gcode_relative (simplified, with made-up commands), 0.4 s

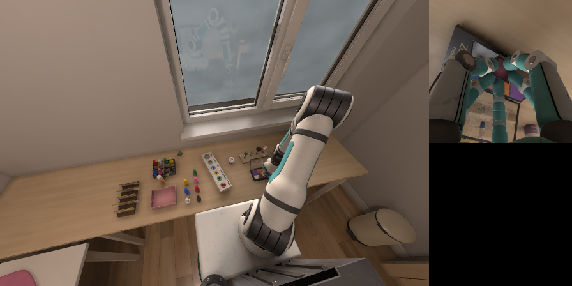R 371 -273 46, 0 0 -100, 40 92 0, 20, tips 0 -18 145, 19 -6 145, 12 14 145, -13 13 144, -17 -3 145. Base. Camera 16 168 908, 62 -14 -77, -21 -98 0

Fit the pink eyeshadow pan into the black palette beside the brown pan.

G91 G1 X2.4 Y-0.3 Z-0.8 A0.1 B0.1 C4.7 S5.5
